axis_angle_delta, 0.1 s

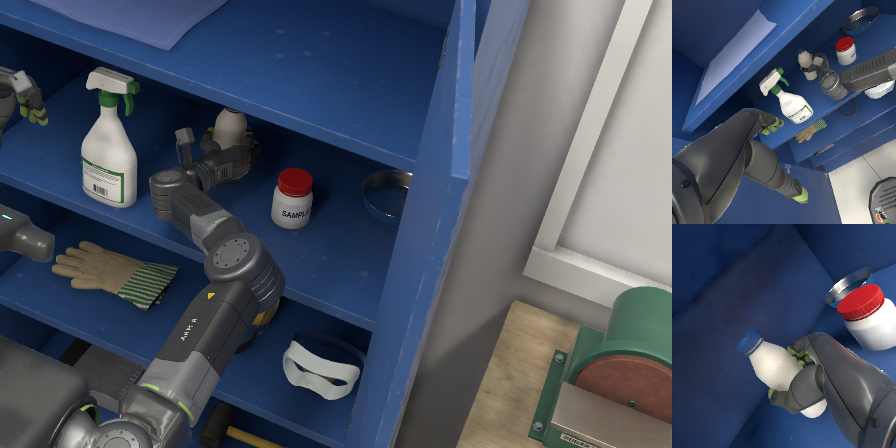R 742 2 101, 86 50 -12, 50 -87 0, 50, tips 17 19 124, 20 86 128, 3 82 126, -13 84 122, -27 83 111. L 335 159 281, 0 0 -100, -100 0 0, 96, tips 15 12 123, 21 -106 124, 4 -106 125, -13 -107 122, -28 -104 102. Camera -614 -611 1174, 74 20 -64, 38 -91 15

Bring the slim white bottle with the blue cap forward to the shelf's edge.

right position: -0.6 0.0 0.6; rotation: -0.05 -0.47 -0.88 0.1; gripper: 3.5; thumb: -0.1 2.1 -0.4; index: 0.0 -0.1 0.0; middle: 0.1 -1.9 -0.4; ring: 0.0 -0.3 0.0; little: -0.1 0.2 -0.2
left position: -0.2 0.0 0.0; rotation: 0.34 -0.93 0.14 0.1
